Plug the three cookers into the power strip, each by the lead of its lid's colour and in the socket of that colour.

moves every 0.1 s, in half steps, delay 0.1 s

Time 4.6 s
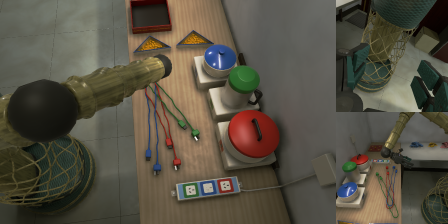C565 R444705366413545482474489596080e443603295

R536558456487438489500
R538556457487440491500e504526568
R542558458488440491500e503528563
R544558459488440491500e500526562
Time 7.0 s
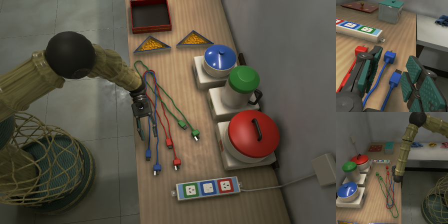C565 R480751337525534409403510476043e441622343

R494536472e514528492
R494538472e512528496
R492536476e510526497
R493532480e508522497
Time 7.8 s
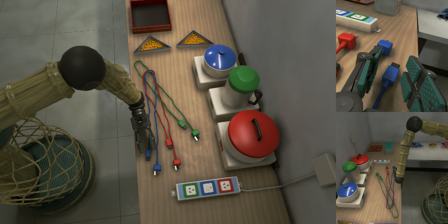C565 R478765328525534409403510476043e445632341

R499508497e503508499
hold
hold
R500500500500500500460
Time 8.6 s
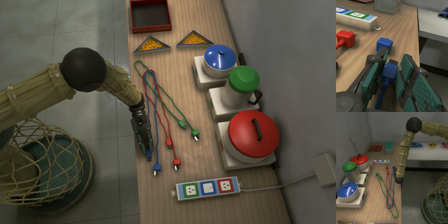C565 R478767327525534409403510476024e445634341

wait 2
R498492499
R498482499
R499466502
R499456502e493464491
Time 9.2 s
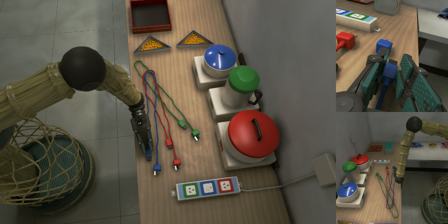C565 R478765327526534409403510476023e445632341

R500450500e492460488
R501452498e491460490
R500462500e492470493
R498476499
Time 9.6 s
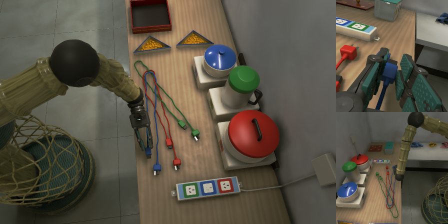C565 R478755327526534410403510476023e443623339

R500488500
hold
hold
hold
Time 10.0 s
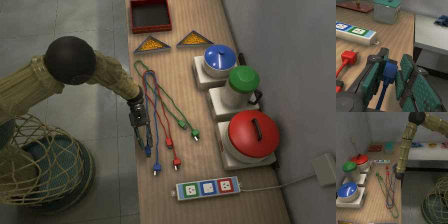C565 R478752327525534409403509476023e442621338

R503492510500498504500
R505482519502494511500
R512468537503490520500
R517458550506488528500e493466480
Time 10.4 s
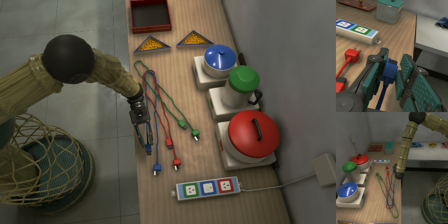C565 R479749330526536410404504474023e442619338

R523448562508484535500e494460472
R527442570508478540500e492458471
R529442575509474542500e490462475
R529446580509470542500e492470477
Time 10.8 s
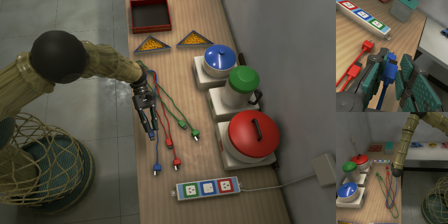C565 R484738344526548416411480460023e440611333

R532452579508466540500e495478481
R534458578505464536500e499486487
R536466580504460534500e500496496
R537478581503456531500e500502504
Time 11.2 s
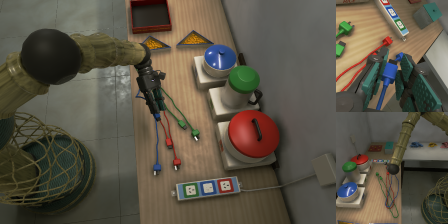C565 R492727364531562428437457436023e439605329

R539488582498452527500e501510515
R539500582496450522500e501516524
R537514583491446518500e499524536
R536524580487446512500e495528545
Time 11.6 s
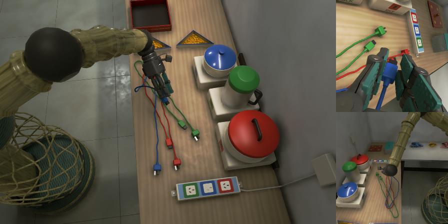C565 R500726379542566438468447422023e439607331

R534534579481446505500e493534557
R533538577478446502500e490536565
R529546575473448498500e485542572
R525552574470450495500e482550575
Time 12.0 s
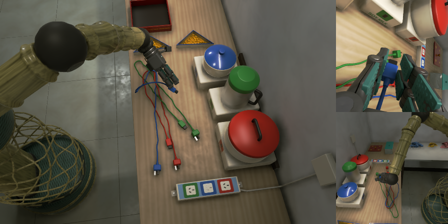C565 R507733396561560449502434425023e438615343

R521556574467452492500e479560582
R521556573466454489500e479566578
R520558572464458488500e496588556
R518560571460460487500e512608530
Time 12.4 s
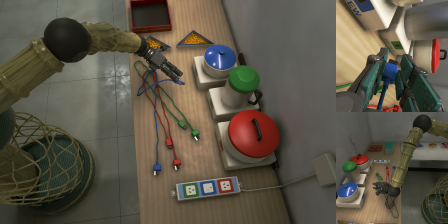C565 R512744412580544460520417448023e433627360

R518562571459464484500e514620520
R515560568460466480500e507622520
R510554562462472481500e491606529
R508546550468476483500e483586534
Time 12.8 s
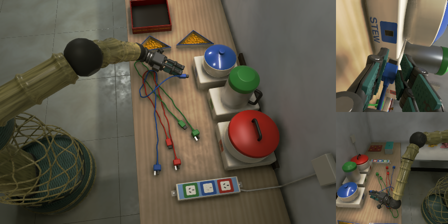C565 R516757427593524471519404480023e436652365

R505532538476482489500
R501522524486490492500e498544506
R499510513493494495500
hold
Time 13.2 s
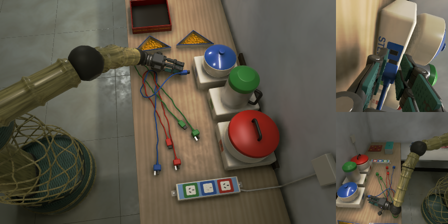C565 R517763435597513478513401497023e433666370

hold
hold
R503500499500502500500
R509502499
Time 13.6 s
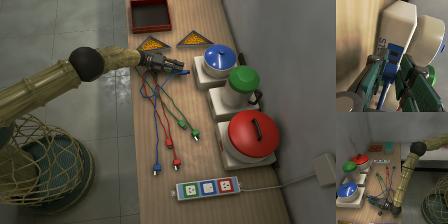C565 R517763435597512479512401498023e433667370

R513504499
R517504500
R522502500499502497500
R523502500
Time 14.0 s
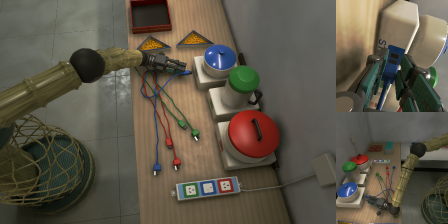C565 R521764435597512478512401498023e433669370

R521500502
R516500502e502510494
R513500501e504512495
R511500500
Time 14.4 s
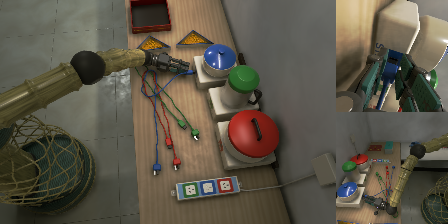C565 R525764435597511477511401498023e432673370

R510498502
hold
hold
hold
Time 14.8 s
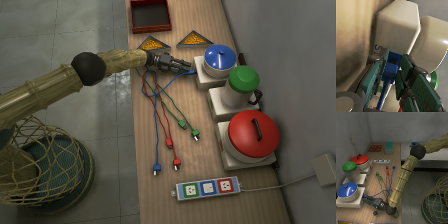C565 R526764435597511477510401498023e432674370

R504502501
R504502501497500501500
R504502501496498500500
R506502500
R506500500504498501500
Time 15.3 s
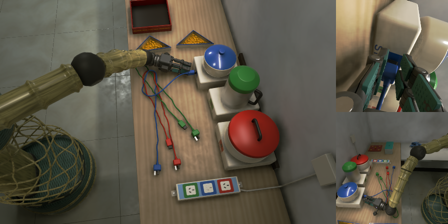C565 R526764435597510477510401500023e432675371

R506500500507500503500
R506500500507500503500
hold
R504502500500498500500
